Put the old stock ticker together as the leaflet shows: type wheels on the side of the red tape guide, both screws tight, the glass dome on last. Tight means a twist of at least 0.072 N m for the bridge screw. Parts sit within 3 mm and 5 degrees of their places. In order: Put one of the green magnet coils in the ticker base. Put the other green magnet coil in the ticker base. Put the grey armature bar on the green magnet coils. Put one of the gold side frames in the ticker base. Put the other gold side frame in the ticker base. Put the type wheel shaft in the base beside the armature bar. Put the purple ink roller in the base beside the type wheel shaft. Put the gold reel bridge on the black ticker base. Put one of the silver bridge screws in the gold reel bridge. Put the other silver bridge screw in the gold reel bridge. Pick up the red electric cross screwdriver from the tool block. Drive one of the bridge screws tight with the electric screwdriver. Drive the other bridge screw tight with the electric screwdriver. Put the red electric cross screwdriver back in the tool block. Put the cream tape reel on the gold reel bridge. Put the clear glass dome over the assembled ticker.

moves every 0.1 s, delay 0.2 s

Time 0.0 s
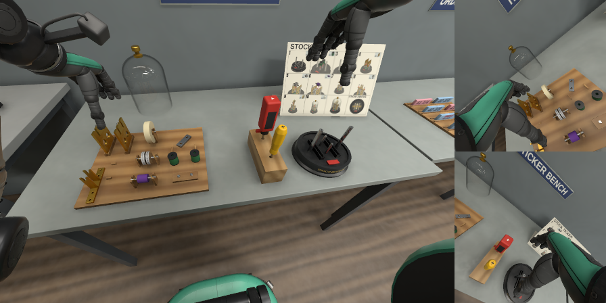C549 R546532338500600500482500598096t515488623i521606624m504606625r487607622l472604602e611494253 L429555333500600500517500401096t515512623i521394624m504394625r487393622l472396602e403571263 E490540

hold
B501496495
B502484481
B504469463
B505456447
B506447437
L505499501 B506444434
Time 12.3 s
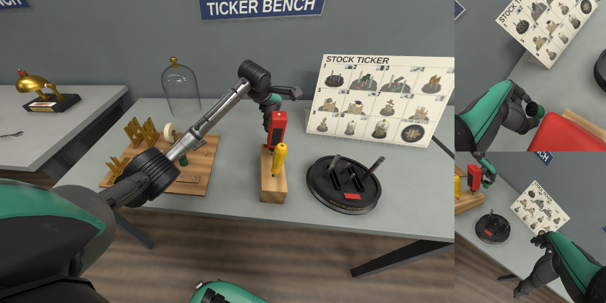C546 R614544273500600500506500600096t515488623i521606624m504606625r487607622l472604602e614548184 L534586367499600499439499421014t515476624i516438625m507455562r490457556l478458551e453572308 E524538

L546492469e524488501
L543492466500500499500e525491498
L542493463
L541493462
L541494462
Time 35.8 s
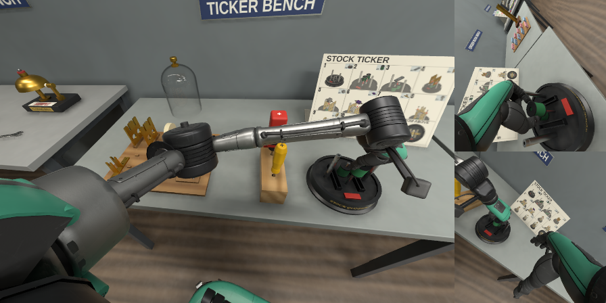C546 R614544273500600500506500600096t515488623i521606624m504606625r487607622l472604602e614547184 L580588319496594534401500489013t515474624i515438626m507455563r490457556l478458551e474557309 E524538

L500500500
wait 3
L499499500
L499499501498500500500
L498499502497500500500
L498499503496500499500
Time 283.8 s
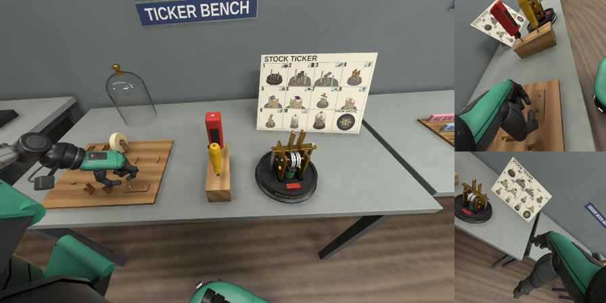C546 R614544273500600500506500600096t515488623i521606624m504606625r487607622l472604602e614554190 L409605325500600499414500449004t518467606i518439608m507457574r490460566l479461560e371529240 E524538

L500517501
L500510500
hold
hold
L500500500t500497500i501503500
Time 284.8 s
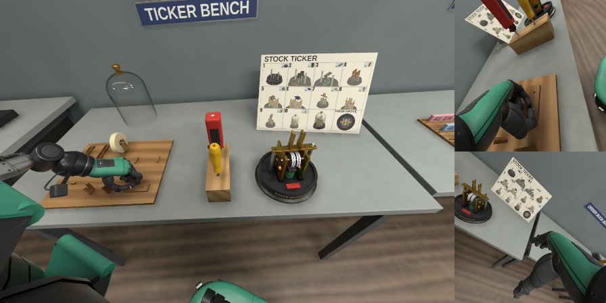C546 R614544273500600500506500600096t515488623i521606624m504606625r487607622l472604602e614554190 L410613326500600499414500449000t518463607i519444608m507457574r490460566l479461560e371530243 E524538

Lt500498498m500500497r500500497l500500497
Lt500496498i501504498
Lm500500497r500500497l501499497
Lt501496498i501504498m500500497r500500497
Lt501495498i501505498m500500497l501499498
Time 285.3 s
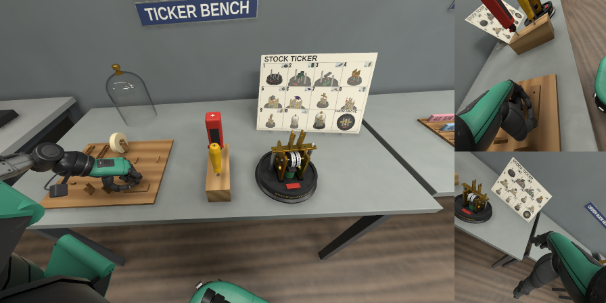C546 R614544273500600500506500600096t515488623i521606624m504606625r487607622l472604602e614554190 L410613326500600499414500449000t518464606i519445607m507457571r490460563l478460556e371530243 E524538

Lt501494497i501506497m500500497r500500497l500500498
Lt500494498m500500497l500500498
hold
L500493500m500500497r500499498l500499498
L500481500t500495498i500505498
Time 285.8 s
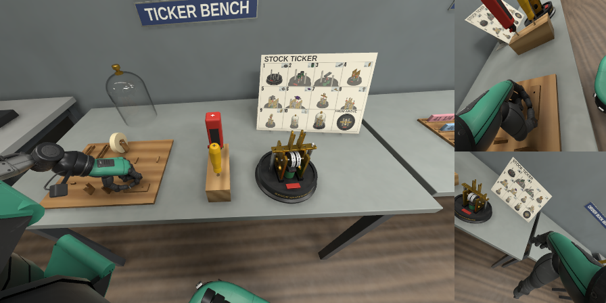C546 R614545273500600500506500600096t515488623i521606624m504606625r487607622l472604602e614554190 L410613326500600499414500449000t518464606i519445608m507457566r490460559l479460553e371530243 E524538

L501466500m500499498r500499498l500499498e501497487
L503454500500499500500t501496498r500499499
L508447500i501504497m500499499
L513445500500499500500r499498500
L520446501500499500500
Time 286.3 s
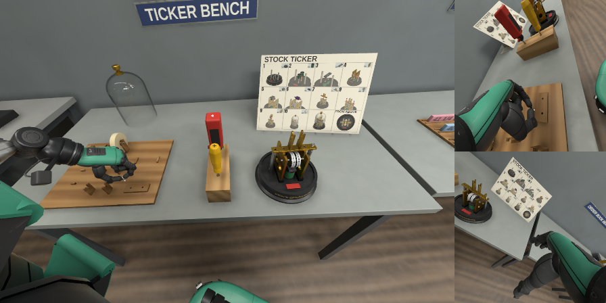C546 R614545273500600500506500600096t515488623i521606624m504606625r487607622l472604602e614554190 L411596326500600500414500449000t518464606i519446608m507456563r490458556l478458551e372528237 E524538

L527450503500498500500t500496498m500500501r500499500l500500501
L536456503499497500500
L544464503499497499500e498498516
L550472504500497499500l501500500e498499523
L554481504500496499500e498499529
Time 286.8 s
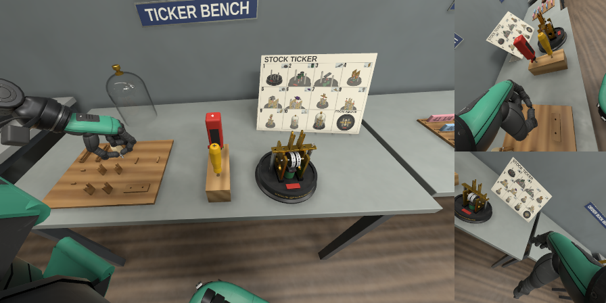C546 R614545273500600500506500600096t515488623i521606624m504606625r487607622l472604602e614554190 L426573327500600499416499445000t518464606i519445608m507455564r490457557l478458552e371524239 E524538

L556487504500496500500
L558491504500496500500
L558493504501496499500
L558493504501495499500
L558493504500495499500
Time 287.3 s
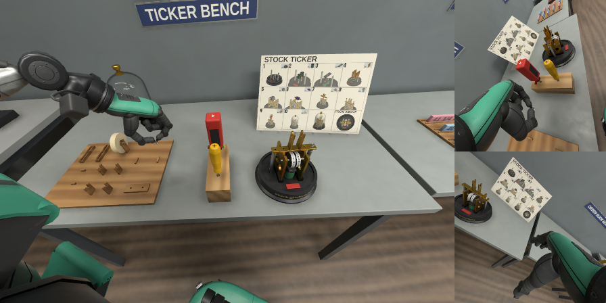C546 R614545273500600500506500600096t515488623i521606624m504606625r487607622l472604602e614555190 L453566329499600499420499440000t518464606i519445608m507455564r490457557l478458551e372524259 E524538

L558493504500495500500t500497498i500503498m500500501r500501501
L558493505500496500500i500502499l500501501
L558492505501496499500t500498499m500500502r500501502l500501502
L558493504501495499500m500500502e543516558
L558493503501495500500m500500502r500500502l501500502e550511554
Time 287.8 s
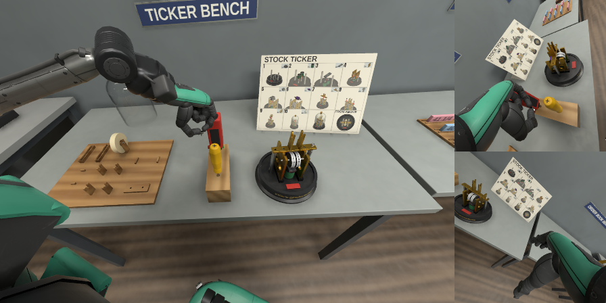C546 R614545273500600500506500600096t515488623i521606624m504606625r487607622l472604602e614554190 L482562331499600499425499434000t518464606i519445608m507456565r490458558l478459553e385532290 E524538

L558495504500496500500t500497499i501503499
L558498504500496500500
L556506504500496500500
L554516504501496500500t500496498i500504498r500500499l500500499
L544528503501497499500m500500499
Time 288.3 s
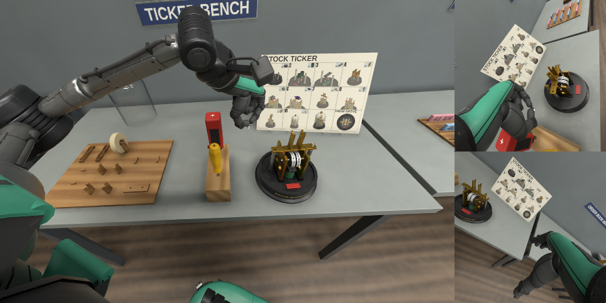C546 R614545273500600500506500600096t515488623i521606624m504606625r487607622l472604602e614554190 L511561333499600499430499428000t518464606i519445608m507456567r490458560l479459554e412536313 E524538

L530537502501498499500r499500498
L515538501m500500498l500500499e510513501
L506531501500499500500
L501520500
L499511500i501503498
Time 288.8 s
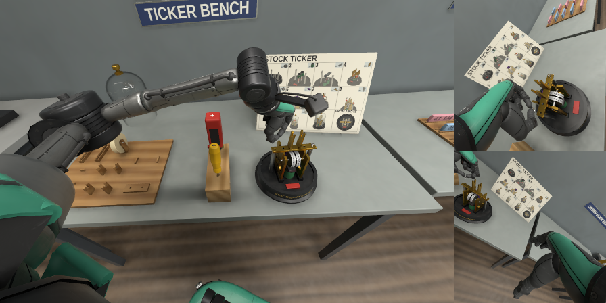C546 R614545273500600500506500600096t515488623i521606624m504606625r487607622l472604602e614554190 L525576334499600500433499426000t518464606i519445608m507456565r490458558l478459553e424543317 E524538

Lt500497499m500500502r500500501l501500501
L499501500
Lr500500502
Lm500500501l500500501
L500500500
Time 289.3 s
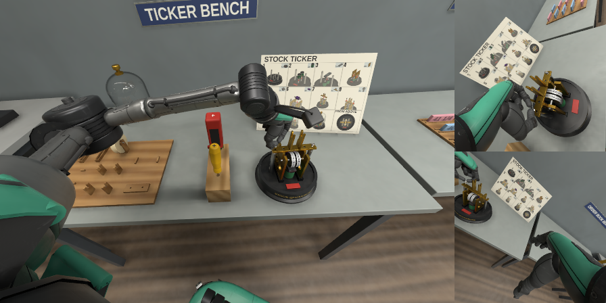C546 R614545273500600500506500600096t515488623i521606624m504606625r487607622l472604602e614554190 L525579334499600500433499425000t518464607i519445608m507456567r490458559l479459554e424544317 E524538

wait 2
L500501499
L499502497500500499500
L498503497
L498503498
L500504499
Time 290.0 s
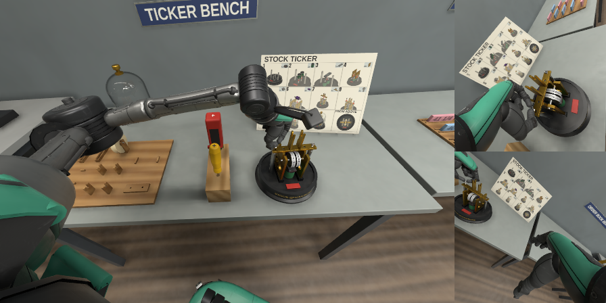C546 R614545273500600500506500600096t515488623i521606624m504606625r487607622l472604602e614554190 L525580333500600500433500425000t518464607i519445608m507456567r490458560l478459554e423544316 E524538

L500504500
L500503500
L500502500
L500500500
hold
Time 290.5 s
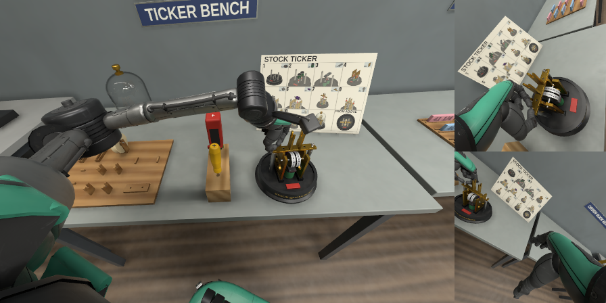C546 R614545273500600500506500600096t515488623i521606624m504606625r487607622l472604602e614554190 L525582333500600500433500425000t517464607i519445608m507456567r490458560l478459554e423545316 E524538

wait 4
Lt501497499i500503499m500501501
Lt501499499i500501499m500500501
Lt500501500i501500500m500499500
Li500499500m500499499
Lt500502500i500498500
Lt500504500i499494500m500501501r500500501l500500501
Lt500502500m500501504r500500502l500500502
Lm500501505
Lm500500505r500500502l500500502
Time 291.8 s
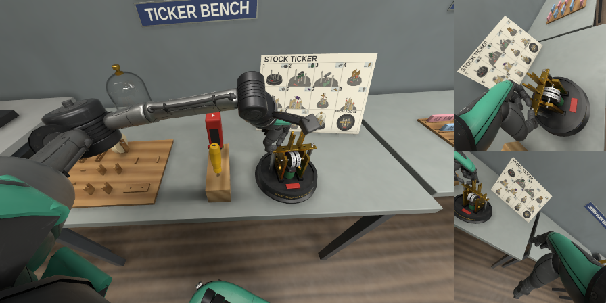C546 R614545273500600500506500600096t515488623i521606624m504606625r487607622l472604602e614554190 L525582333500600500433500425004t517467606i519441608m507456568r490458561l478459555e423545316 E524538

L500492499r500500502
L500480499r500500502
L500468500l501500501
L500461500r500501501
L500462500r500501501
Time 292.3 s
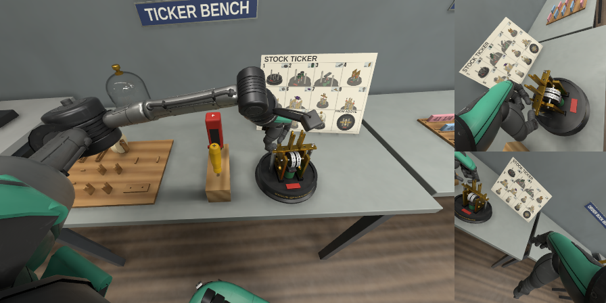C546 R614545273500600500506500600096t515488623i521606624m504606625r487607622l472604602e614554190 L525577333500600500433500425005t517467607i519439608m507456574r490458564l478459557e424543317 E524538

L500469500l500501501
L500481500r500501501
L500491500
hold
Ll501500501
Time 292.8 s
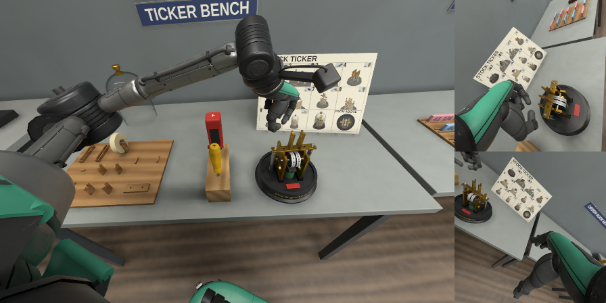C546 R614545273500600500506500600096t515488623i521606624m504606625r487607622l472604602e614554190 L525563333500600500433500425005t517467607i519439608m507456574r490460565l478460559e426538318 E524538

hold
Li499500500
Lt500503505i499495507m499500506r500500502
Lt500516515i499480516m498495524r500503513l501503506
Lt501533517i498466515m497472544r498486542l500499528
Lt499537510i500465507m499449543r495451553l496473546
Lt499527502i502482501m502446525r498434537l493443537
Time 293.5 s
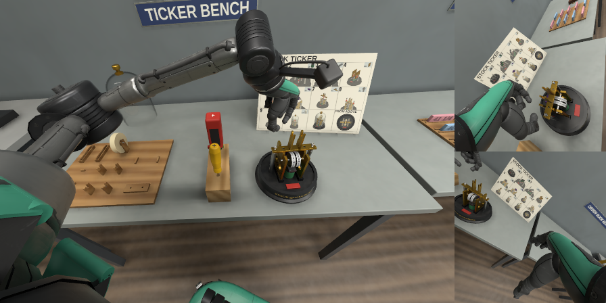C546 R614545273500600500506500600096t515488623i521606624m504606625r487607622l472604602e614554190 L525562333500600500433500425036t518484622i518415625m505451601r490462585l479464571e426538318 E524538

Lt497513499m499471506r500450511l493438511
Lt498505499i502497499m499484499r502481499l496463494
Li502497499r500493498l500488495
Lr500496499l500496498
L498498500500500499500t500497501i501502500m500504500r500502500l500504502
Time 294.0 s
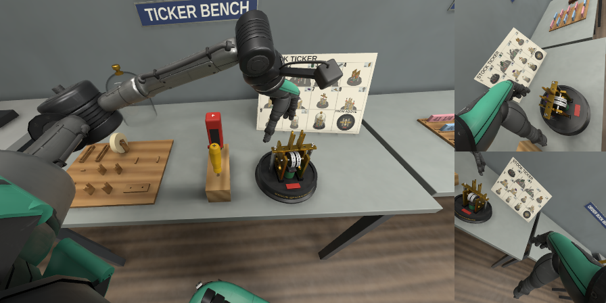C546 R614545273500600500506500600096t515488623i521606624m504606625r487607622l472604602e614554190 L525562333500600500433500426096t515512623i520397625m504395625r488396622l472399604e426538318 E524538

L493492502499498497500t500492501i500508500m500511500r500510500l500509504
L487487503498496494500t500487501i500510500m500512500r500512500
L479486505496493490500t500487500i500507499m500512500r500511500l500508503
L473488506495491487500t500489500i500509499m500512500r500512500l500508502e461499485
L469490508494490485500t500498500i500501500m500501500r500507500l500504501
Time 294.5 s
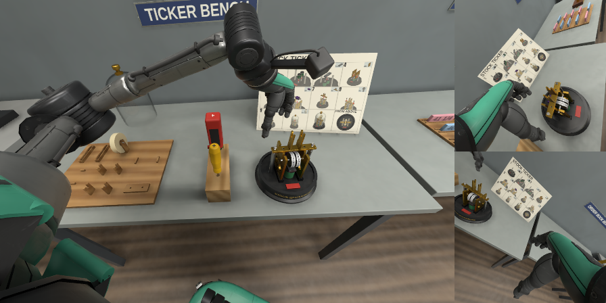C546 R614545273500600500506500600096t515488623i521606624m504606625r487607622l472604602e614554190 L521558334508600497437503422076t515499624i521408626m504408625r488407622l472408608e419538316 E524538

L468492508494490484500t500493500i500505500m500502500r500505500l500503500
L468493508494490484500t500497500m500503500
L468494507494489485500t500495500i500504500r500502500
L469494507494489485500i500501500m500501500
L469495507494490485500t500493500i500503500m500501500
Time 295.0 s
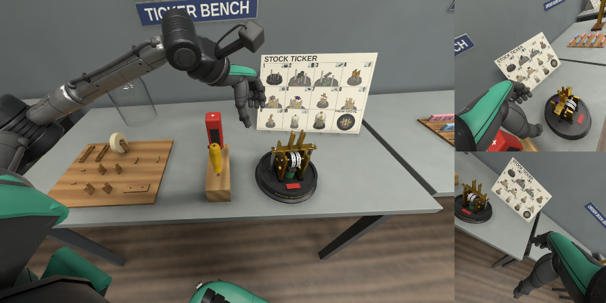C546 R614545273500600500506500600096t515488623i521606624m504606625r487607622l472604602e614554190 L506554338535593491454509412061t515491624i521415625m504415625r488416622l472414609e397538303 E524538

L469496507494490484500t500498500i500501500
L469496507494490484500t500495500i500504500m500503500
L469497507494490485500t500503500i501500500m500501500
L469498506494490485500i500499500
L469501506494490485500i500499500
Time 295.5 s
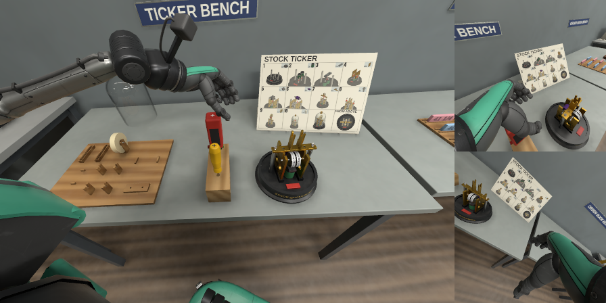C546 R614545273500600500506500600096t515488623i521606624m504606625r487607622l472604602e614554190 L492552342561579491473510404054t515486624i521418625m504417625r488416622l472414609e380530284 E524538

L469503506494490484500
L470506506494490484500
L470511506494489485500
L473519506495490487500
L477526505496492489500
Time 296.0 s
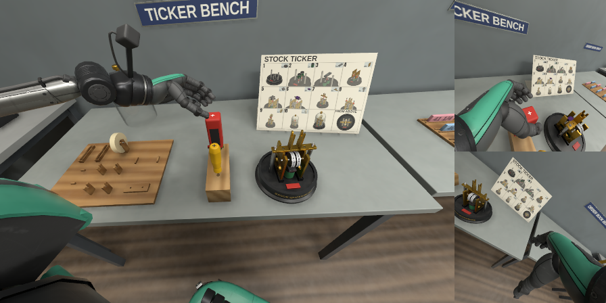C546 R614545273500600500506500600096t515488623i521606624m504606625r487607622l472604602e614554190 L477553345581559497493504400058t515489624i521417625m504417625r488416622l472414609e374520265 E524538

L486526503497496493500
L495521501
L500512500
L500506500
L500502500
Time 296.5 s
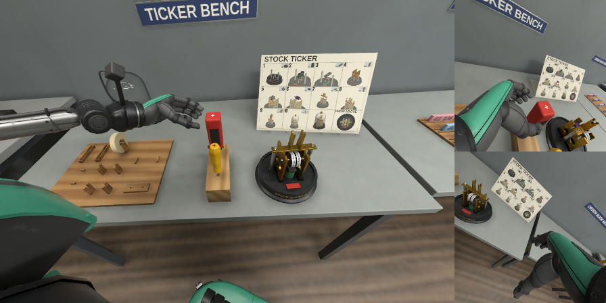C546 R614545273500600500506500600096t515488623i521606624m504606625r487607622l472604602e614554190 L472563346587550500500500400058t515489624i521417625m504417625r488416622l472414609e373519262 E524538

hold
hold
L501500500
L507505500
L514510501499500499500
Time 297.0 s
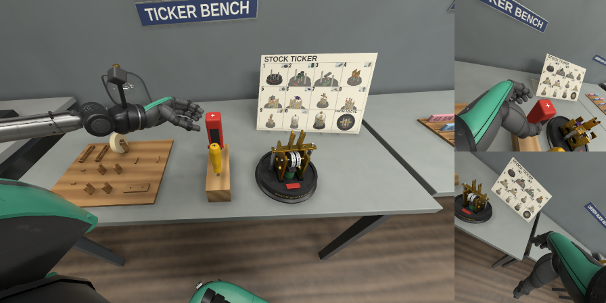C546 R614545273500600500506500600096t515488623i521606624m504606625r487607622l472604602e614554190 L472564347587550500500500400058t515489624i521417625m504417625r488416622l472414609e373519263 E524538

L519513501
L521513501
L520510500
L516507500
L509504500
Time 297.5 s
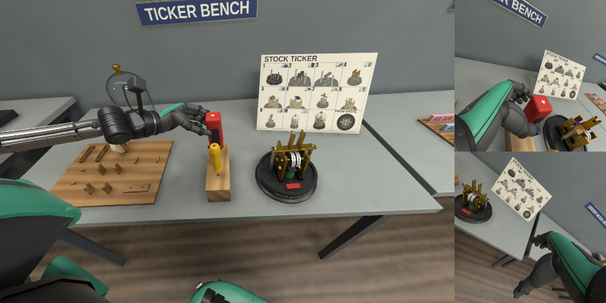C546 R614545273500600500506500600096t515488623i521606624m504606625r487607622l472604602e614554190 L480570347587549500500499400058t515490624i521417625m504417625r488416622l472414609e374528270 E524538

hold
hold
Lt500497500i500503500m500503500r500503500l500504500
Lt500495500i500505500m500505500r500505500l500506500
L500500500t500495500i500505500m500505500r500505500l500506500
Lt500496500i500505500m500505500r500505500l500506500
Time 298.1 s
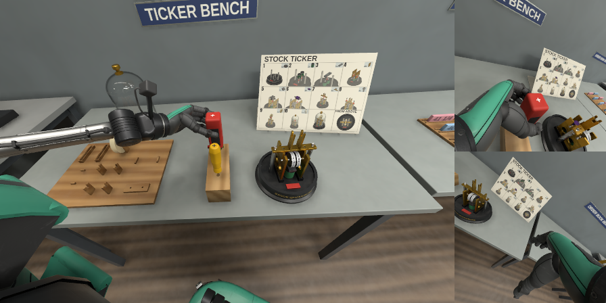C546 R614545273500600500506500600096t515488623i521606624m504606625r487607622l472604602e614554190 L483571347587550500500499400055t515488624i521419625m504419625r488418622l472417609e375530272 E524538

Lt500496500i500505500m500505500r500505500l500506500
Lt500496500i500505500m500505500r500505500l500506500
Lt500496500i500505500m500505500r500505500l500506500
Lt500496500i500505500m500505500r500505500l500506500
Lt500499500i500501500m500501500r500506500l500503500
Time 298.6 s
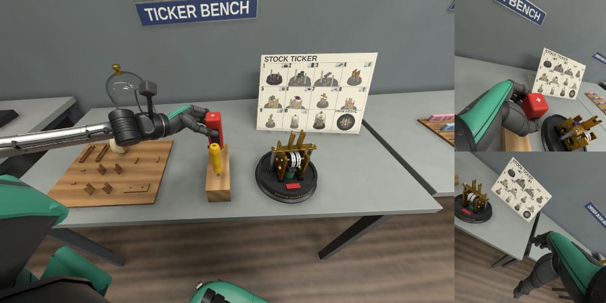C546 R614545273500600500506500600096t515488623i521606624m504606625r487607622l472604602e614554190 L483571347587550500500499400041t515482625i521426626m504426626r488426622l472427609e375530272 E524538

Lt501484497i500507499m500503499r500502499
Lt502468491i499514496m500507497r500504499
Lt504459485i499519494m500510496r500505499
Lt504461486i499520494
Lt504461485i500522493m501513496r501506498l500502500
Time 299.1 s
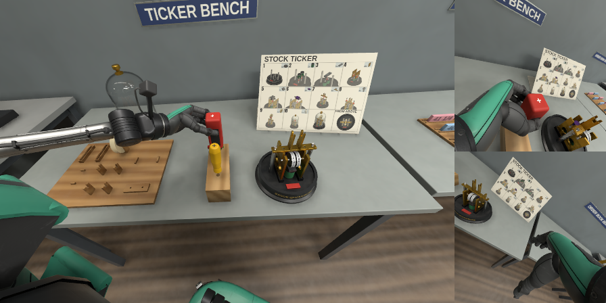C546 R614545273500600500506500600096t515488623i521606624m504606625r487607622l472604602e614554190 L483571347587550500500499400037t515480624i521429625m504428625r487428622l472431609e375530272 E524538

hold
hold
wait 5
L500487499
L500473499
L500458500
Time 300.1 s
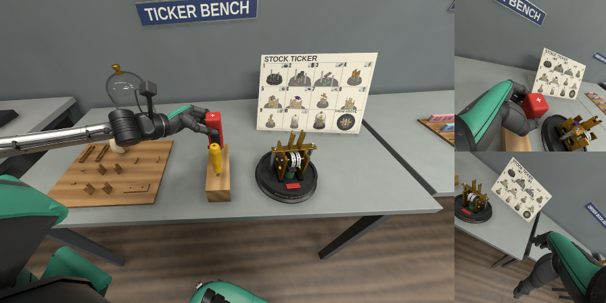C546 R614545273500600500506500600096t515488623i521606624m504606625r487607622l472604602e614554190 L483570347587550500500499400036t516479624i521429625m504428625r488428621l472433609e375530272 E524538

L501449500
L501444499
L500442499
L500442499
L501441499
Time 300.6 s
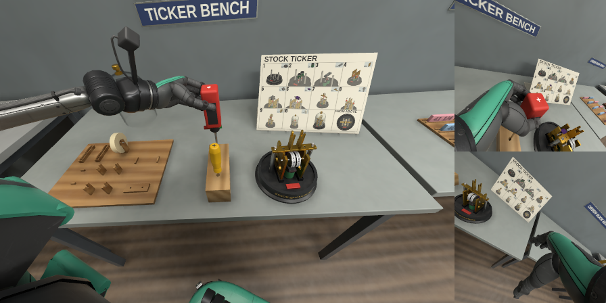C546 R614545273500600500506500600096t515488623i521606624m504606625r487607622l472604602e614554190 L483546347587550500500499400036t516479624i521428625m504428625r488428621l472433609e374526269 E524538

L503441498
L504441497
L505442496
L506442494
L509443492
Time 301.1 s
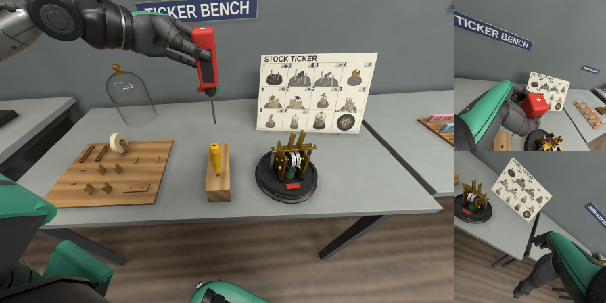C546 R614545273500600500506500600096t515488623i521606624m504606625r487607622l472604602e614554190 L484517346587550500500499400036t516479624i521428625m504428625r488428621l472433609e377527277 E524538

L512444490500499499500e522497538
Re500500499 L518448486t502461485r500505499e526491537
L524455480
L533475473
L539495469
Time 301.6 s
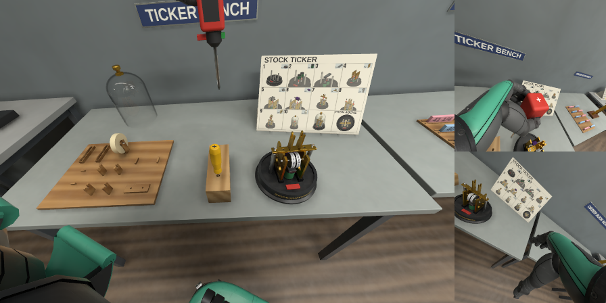C546 R614545273500600500506500600096t515488623i521606624m504606625r487607622l472604602e614554190 L491491339587550500501499400036t516479624i521428625m504428625r488428621l472433609e389524295 E524538

L542513469500499500500
L542522472
L544527478
L546528485500500500500e529498521
L547529493e533499521
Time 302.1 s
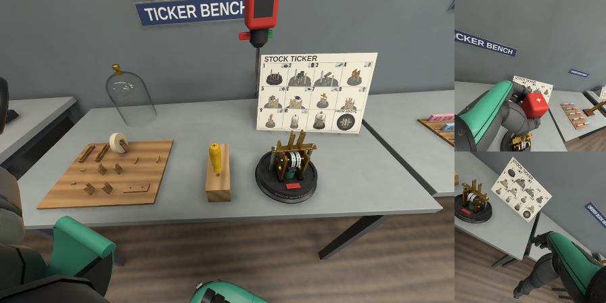C546 R614545273500600500506500600096t515488623i521606624m504606625r487607622l472604602e614554190 L512496326587550502502499400036t516479624i521428625m504428625r488428621l472433609e401521306 E524538

L546529500500499500500e534501520
L545530509e535504518
L544530515500499500500
L542531519
L540533519500499500500
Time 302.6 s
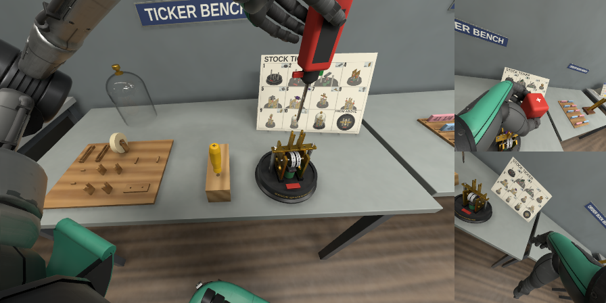C546 R614545273500600500506500600096t515488623i521606624m504606625r487607622l472604602e614554190 L535511327587550503504499400036t516479624i521428625m504428625r488428621l472433609e418522315 E524538

L534535517
L526535513501499500500
L514530509e509510502
L506521504e501508501
L500511502e499504500
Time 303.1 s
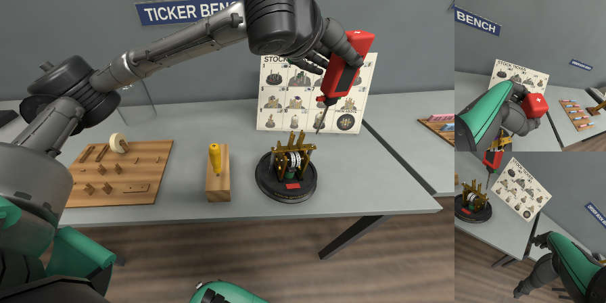C546 R614545273500600500506500600096t515488623i521606624m504606625r487607622l472604602e614554190 L551528334586550504504500400036t516479624i521428625m504428625r488428621l472433609e430530319 E524538

L499506500
hold
hold
hold
hold
hold
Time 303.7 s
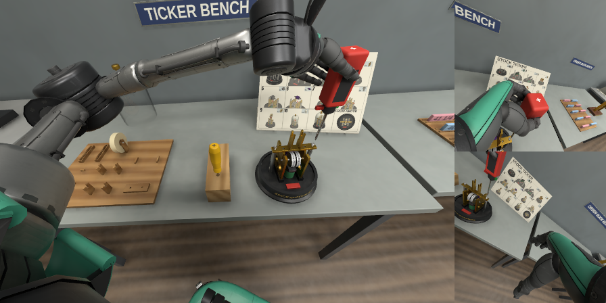C546 R614544273500600500506500600096t515488623i521606624m504606625r487607622l472604602e614554190 L551531334586550504505500400036t515479624i521428625m504428625r488428621l472433609e429531319 E524538

L499499500
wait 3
L499501499
L500503499500500501500
L501506499
L501506499
L500507500
L499506500
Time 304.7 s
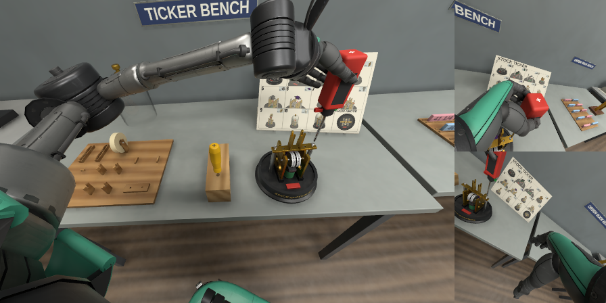C546 R614544273500600500506500600096t515488623i521606624m504606625r487607622l472604602e614554190 L551534334586551504505500400036t515479624i521428625m504428625r488428621l472433609e430532319 E524538

L499506500
L499507499
L500509499
L500510500
hold
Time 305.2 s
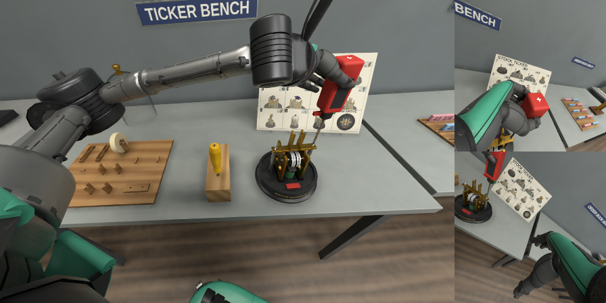C546 R614544273500600500506500600096t515488623i521606624m504606625r487607622l472604602e614554190 L551536335586550505505501400036t517479624i522428625m504428625r488428621l472433609e429533319 E524538

L501508501
Lt499462485i498523493
hold
hold
L501508500
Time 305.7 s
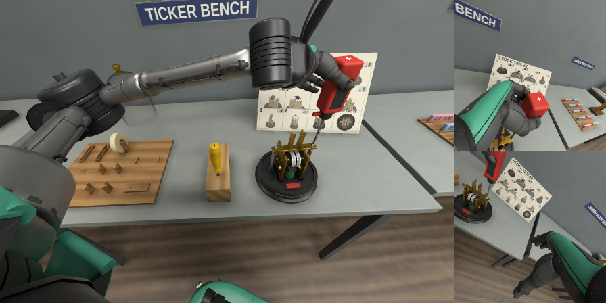C546 R614544273500600500506500600096t515488623i521606624m504606625r487607622l472604602e614554190 L551536335587550505505501400036t517479624i521428625m504428625r488429621l472433609e429534319 E524538

hold
hold
hold
hold
hold
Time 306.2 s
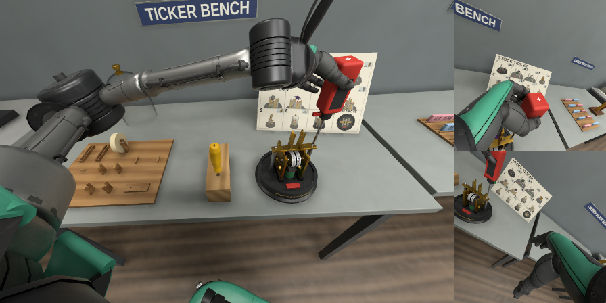C546 R614544273500600500506500600096t515488623i521606624m504606625r487607622l472604602e614554190 L551536335587550505505501400036t517479624i521428625m504428625r488429621l472433609e429534319 E524538

hold
hold
Lt498462485
hold
hold
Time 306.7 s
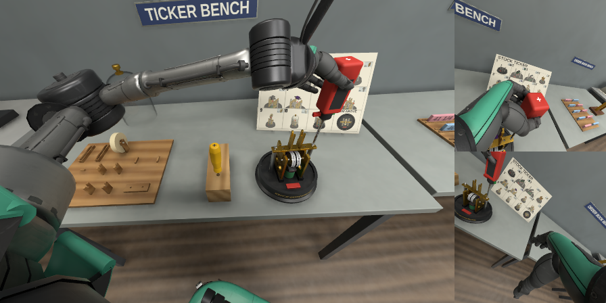C546 R614544273500600500506500600096t515488623i521606624m504606625r487607622l472604602e614554190 L551536335586550505505501400036t517479624i521428625m504428625r488428621l472433609e429534319 E524538

hold
L501507500
hold
L501508500
hold
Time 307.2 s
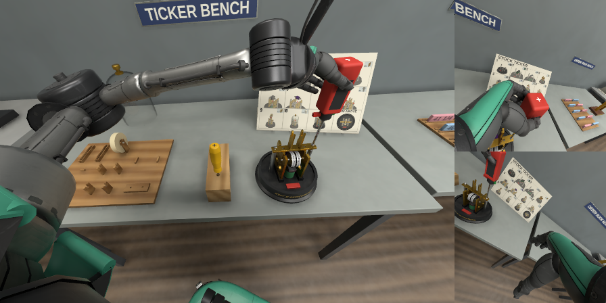C546 R614544273500600500506500600096t515488623i521606624m504606625r487607622l472604602e614554190 L551536335586550505505501400036t516479624i521428625m504428625r488428621l472433609e429534319 E524538

hold
hold
hold
L501508500
hold
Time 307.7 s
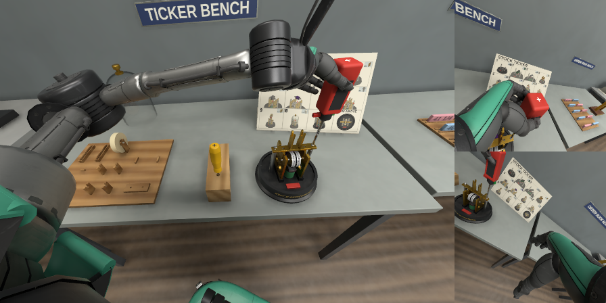C546 R614544273500600500506500600096t515488623i521606624m504606625r487607622l472604602e614554190 L551536335586550505505501400036t516479624i521428625m504428625r488428621l472433609e429534319 E524538

hold
hold
hold
L501508501
hold
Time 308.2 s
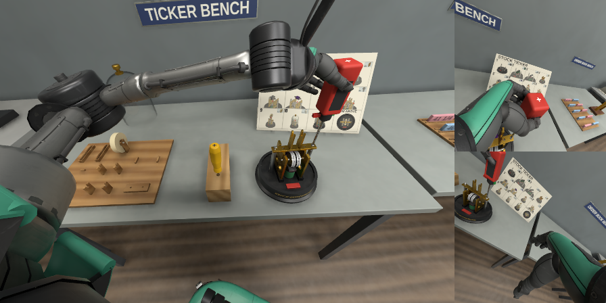C546 R614544273500600500506500600096t515488623i521606624m504606625r487607622l472604602e614554190 L551537335586550505505501400036t516479624i521428625m504428625r488429621l472433609e429534319 E524538

hold
Lt496461485i500523493
hold
L501507498i500522494m500510498
hold
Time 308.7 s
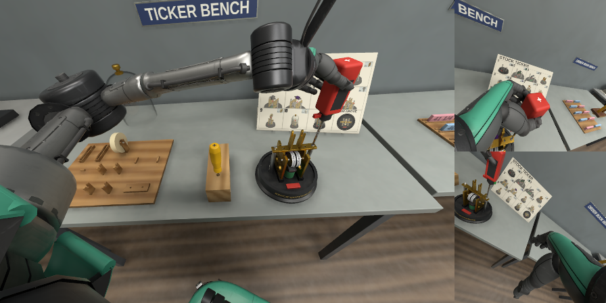C546 R614544273500600500506500600096t515488623i521606624m504606625r487607622l472604602e614554190 L551537335586550507507501400036t518480625i521429625m504430624r488431621l472433609e430534319 E524538

L501508498
hold
Lt494460485r501502500
hold
hold
Lt493460484
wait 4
L502507499
Lt492460484
